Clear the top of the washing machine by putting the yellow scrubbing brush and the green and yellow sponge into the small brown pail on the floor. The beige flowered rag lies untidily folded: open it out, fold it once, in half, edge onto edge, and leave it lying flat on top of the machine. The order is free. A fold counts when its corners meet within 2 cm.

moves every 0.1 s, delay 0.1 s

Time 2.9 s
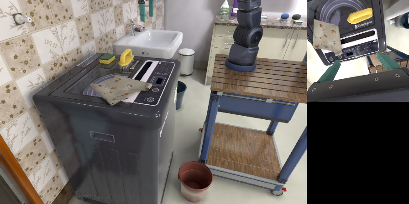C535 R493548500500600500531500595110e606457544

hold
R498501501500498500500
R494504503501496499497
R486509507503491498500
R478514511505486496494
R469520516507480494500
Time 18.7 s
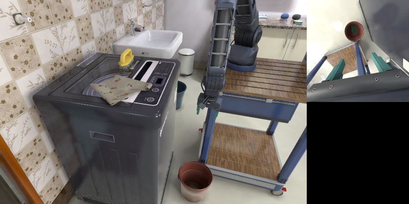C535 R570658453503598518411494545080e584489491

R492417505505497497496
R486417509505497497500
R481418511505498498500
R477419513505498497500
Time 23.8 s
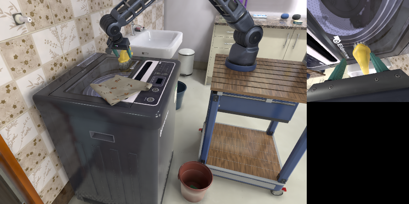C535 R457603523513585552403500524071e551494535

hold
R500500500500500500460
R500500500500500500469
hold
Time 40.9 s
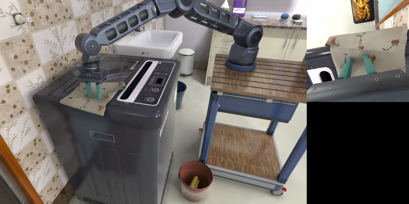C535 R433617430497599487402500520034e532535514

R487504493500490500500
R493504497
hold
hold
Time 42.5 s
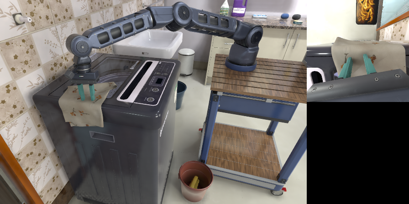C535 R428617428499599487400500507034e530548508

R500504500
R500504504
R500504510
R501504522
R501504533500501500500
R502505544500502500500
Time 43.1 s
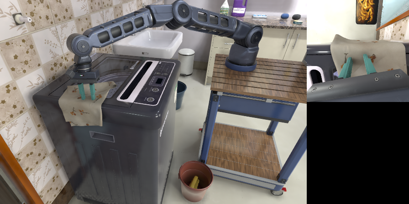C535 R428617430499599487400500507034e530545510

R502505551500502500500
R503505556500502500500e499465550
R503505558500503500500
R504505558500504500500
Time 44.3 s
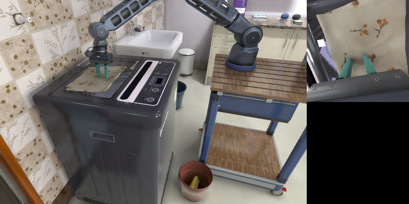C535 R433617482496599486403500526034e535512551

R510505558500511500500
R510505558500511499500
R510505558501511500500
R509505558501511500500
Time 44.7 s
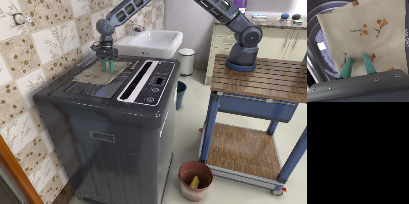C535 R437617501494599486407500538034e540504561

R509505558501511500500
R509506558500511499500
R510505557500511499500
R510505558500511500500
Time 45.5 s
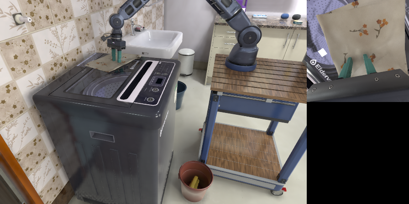C535 R443617538491599488420500560034e550493577

R508506546500509499500e509495521
R506505537500507500500e507497516
R505506525501505500500e504498510
R503506515e501500505
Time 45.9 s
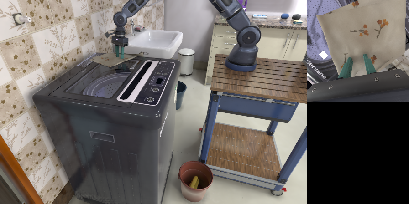C535 R446617553490599489427500568034e554491584

hold
hold
hold
hold
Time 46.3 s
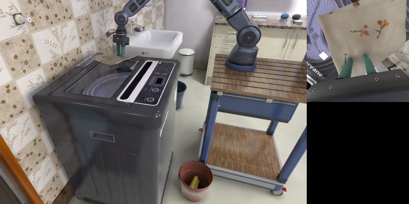C535 R446617556490599490428500570034e555490585

hold
hold
hold
hold
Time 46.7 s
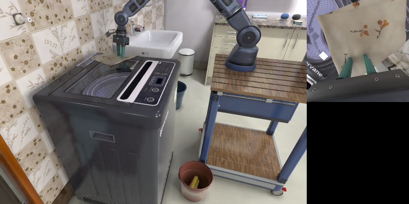C535 R446617556490599490428500570034e555490585

hold
hold
hold
hold
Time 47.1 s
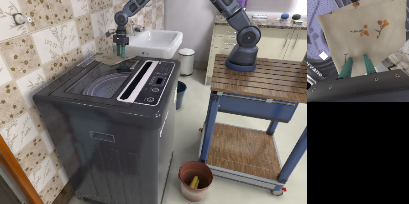C535 R446617556490599490428500570034e555490585

hold
hold
hold
R499505497
R496505492500501500500
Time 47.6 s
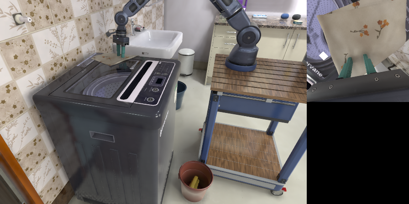C535 R446617556490599490428500570034e555490585

R491505482500502500500
R487505472500504500500
R483504461500504499500
R480504454500505499500
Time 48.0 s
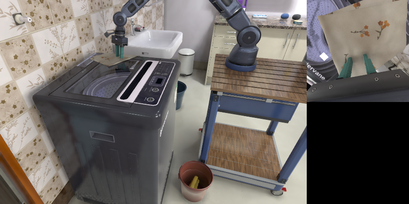C535 R444617552490599490430500571034e553492582

R478504450500506500500
R478504449500508500500
R478503449500511500500
R478503448500514500500
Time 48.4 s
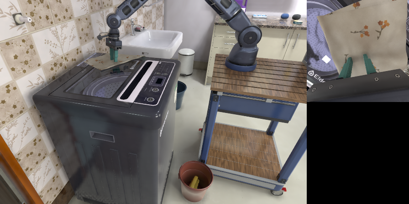C535 R437617537490599491435500576034e547496573

R478503448500518500500
R479504448500520500500
R479504449500522500500
R479504449500523501500
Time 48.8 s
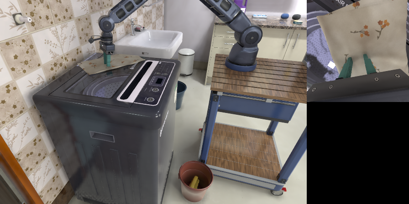C535 R429617521489599494450500587034e542501559

R479504451500524501500
R480504452500524500500
R480504454500524500500
R480504456500524500500
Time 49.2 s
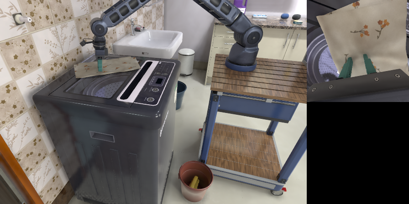C535 R422617505487599497475500597034e538508544

R481504459500523501500
R482504463500522501500
R485504469500518501500
R489502476500514500500
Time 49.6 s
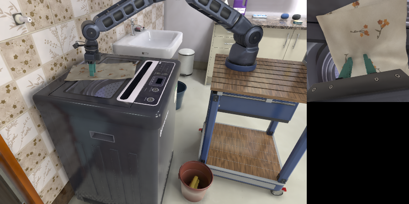C535 R416617491487599501501500600034e535518531

R493497485
R498491492500504500497
R506483498500502500500
R516477502
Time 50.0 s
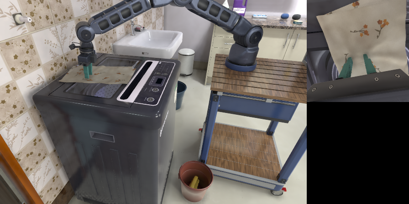C535 R413616485487599502513500599034e533523526

R529475507499501498500
R542476510499501497500
R554480514499502496500
R562482514499502495500
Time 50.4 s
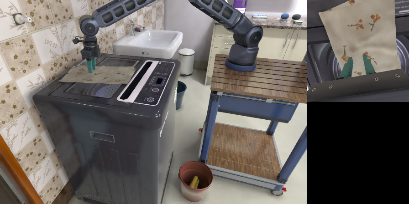C535 R420608487488599502515500599031e539512528

R565484515500502495500
R566485516500502495496
R567485516500502495500
R566485516499502495500
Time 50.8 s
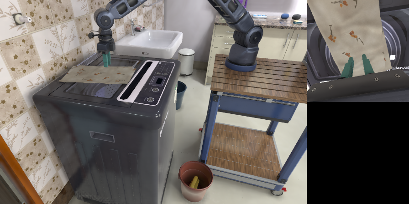C535 R442603491493600501517500599027e552494533

R560486515499502495500
R552488513499502495500
R539491510
R527494506500501497500
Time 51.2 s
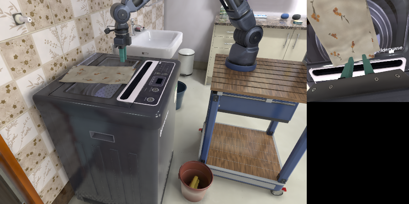C535 R462598496498600500519500598027e566480538

R515497503
hold
hold
hold
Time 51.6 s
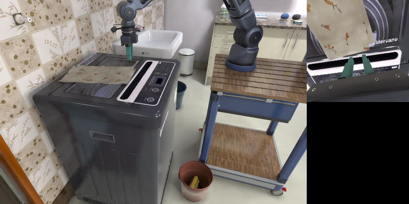C535 R470597498500600500520500598027e570477539

hold
R501504501
R502510502
R505520503
R507528504
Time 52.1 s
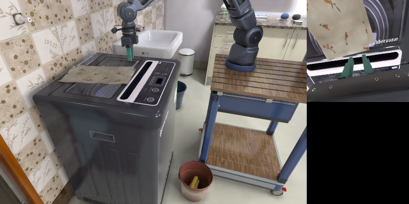C535 R470599498501600500520500598027e570477539

R508535504
R508538505
R506535503500500501500
R504528502
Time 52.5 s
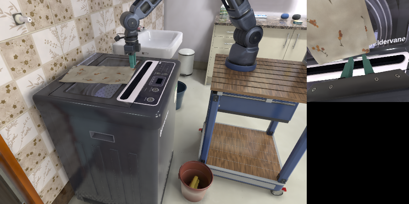C535 R472610499501600500520500598027e567479538

R502518501
R501512500
hold
R500503500
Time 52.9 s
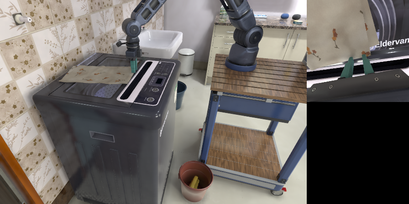C535 R473617500500600500520500598027e565481538

hold
R500501500500500500490
R500501500500500500490
R500501500500500500490
hold
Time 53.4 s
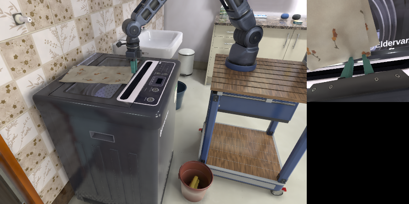C535 R473617500500600500520500598025e565481537

R500501500500500499492
R500501500500500499492
R500501500500500500495
hold
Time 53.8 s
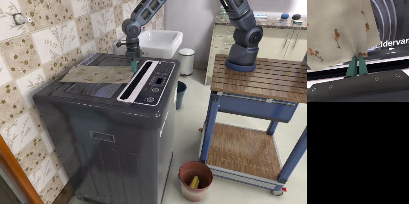C535 R473617500500600500520500598002e564481538

hold
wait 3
R500497498
R500493495
R500485490
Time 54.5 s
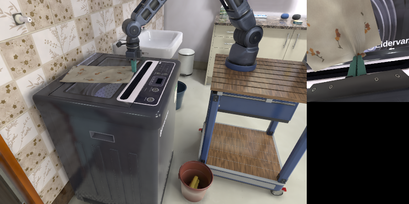C535 R473617500500600500520500598002e565481537

R499476486500500499500
R498467479
R497461472
R496457464
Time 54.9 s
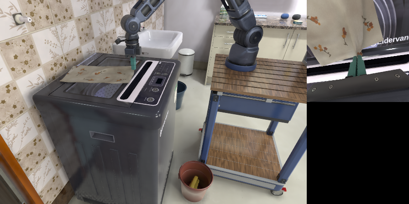C535 R473610495500600500520500598002e567480536

R495455457
R493457451
R493462445
R492471440
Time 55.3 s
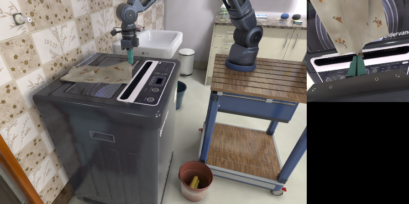C535 R471596482500600500520500598002e570479532

R492481437
R492495435
R492507435
R493520436
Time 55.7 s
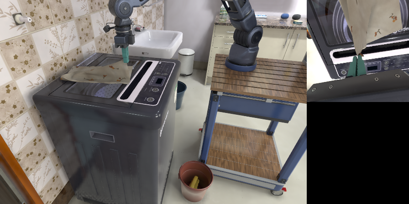C535 R468588462501600501520499598002e567484523

R493530440
R494537445
R494540451
R495539458
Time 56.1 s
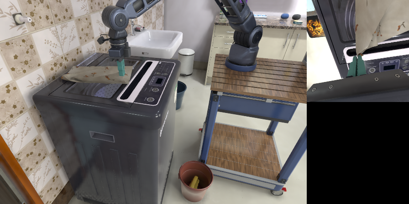C535 R465596441501600501520499598002e560496510

R496536465
R497531473
R498525480
R498518487
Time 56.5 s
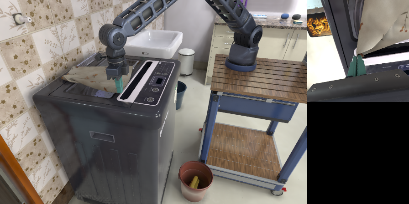C535 R464609428501600500520499598002e556507501

R499512491
R499506495
hold
hold
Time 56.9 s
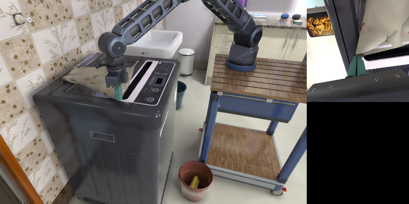C535 R463614424501600500520500598002e554511498

hold
R500500500500500500523
hold
hold
hold
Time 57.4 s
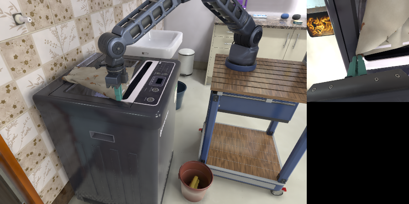C535 R463614424500600500520500598015e554511498

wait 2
R500499501
R501495501
R501490503500500500506e500494507
R501481505499501500500
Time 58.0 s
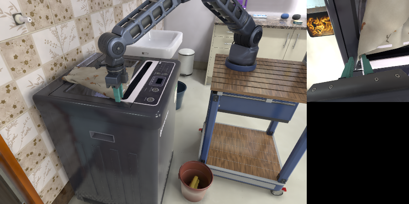C535 R463614424500600500520500598025e554511498

R499473510499503500516
R497467519499508500500
R493465529500513500511
R487467542500520500500
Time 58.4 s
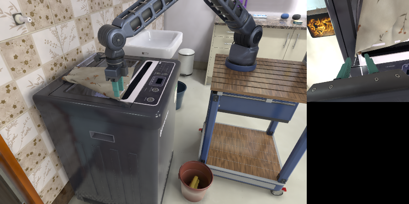C535 R463606427500600499523501597041e555507502

R484470551500525500511
R481474558500530500500
R480476561500532500510
R479478562500533500500
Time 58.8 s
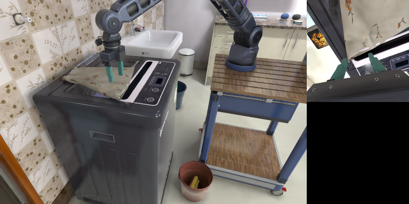C535 R458596443500600499548501588063e558499509

R479481562500533500508
R479486564501533499500
R479492564501533499509
R479498564500533500500
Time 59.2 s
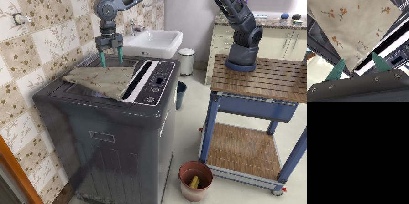C535 R452589464500600499577501563081e559493517

R479503565500533500508
R480507565500533500500
R480508565500532500504
R482507560500530500500
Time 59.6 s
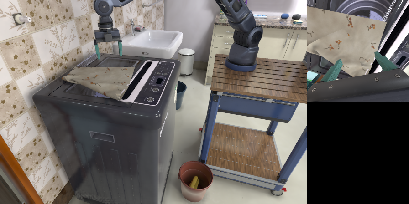C535 R445589486500600499596500529098e558492523

R485506553500526500500
R488505540501520500500
R492503527501513500500
R495502514500507500500
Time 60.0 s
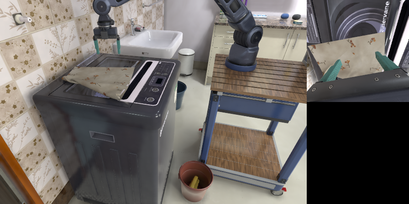C535 R440592504500600499600500498102e556492528

R498500507500503500500
hold
hold
hold
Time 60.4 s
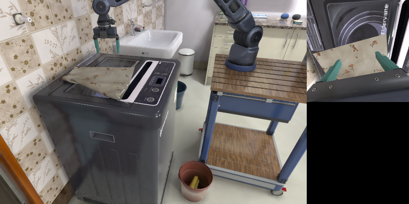C535 R439592508500600499600500491102e555492529

R501506500499500500500
R501513500497499500500
R501526500495499500500
R501535500493498500500
R501542500492498500500
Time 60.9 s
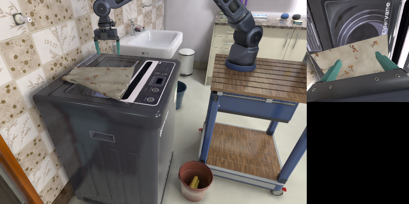C535 R439596508500600497600500492102e554493530

R502543502492498501500
R501538501493499501500
R501532500
R500523500
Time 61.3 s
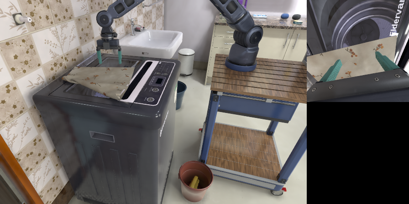C535 R439610508499599488600500494102e551496533

R500517497
R499511493500499500500
R497508485
R495504473500498500500
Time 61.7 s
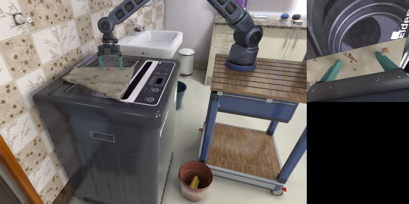C535 R439617508499599487600500494102e548498533

R494504463500498500500
R493504454499497500500
R492504449499496500500
R491504446499496500500
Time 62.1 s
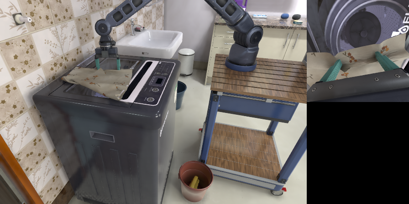C535 R437617498500599487600500496102e547502529

R490504445500496500500
R490504445500497500500
R491504445500497500500
R491504445500496500500
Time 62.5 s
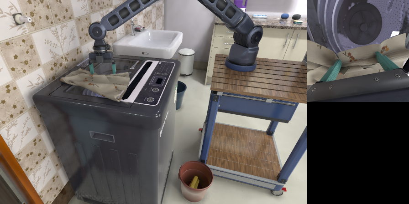C535 R434617480500599487600500501102e544509520

R491505445500496500500
R491505445499496500500
R491505445499496500500
R491505445499496500500
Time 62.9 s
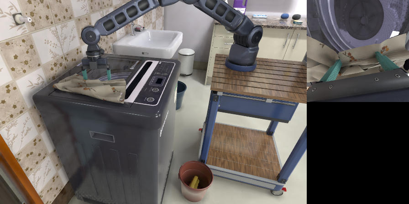C535 R430617462501599487600500505102e541519512

R491505445
R491505450500497500500
R493505455500497500500
R495505466
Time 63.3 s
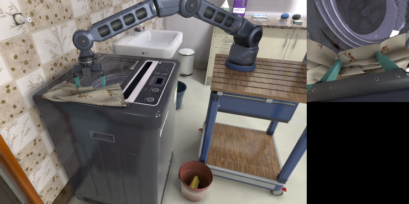C535 R427617445501599487600500509102e538533503

R497505476
hold
hold
R500505498
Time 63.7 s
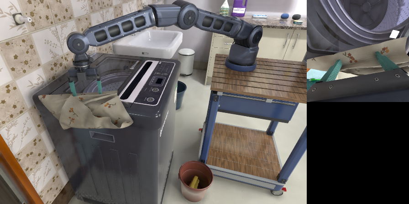C535 R425617436502599487599500511102e536544499

hold
hold
hold
hold
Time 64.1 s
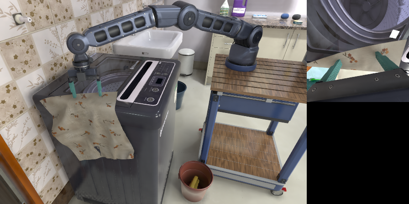C535 R425617435502599487599500511102e536544499

hold
hold
hold
hold
